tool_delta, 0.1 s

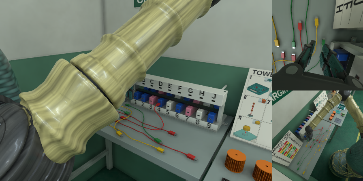R -44 363 905, -1 100 9, 77 -5 64, 26. Base. Camera 435, 1 34 94, 100 -2 0

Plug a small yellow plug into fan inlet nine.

R536490509501501467504
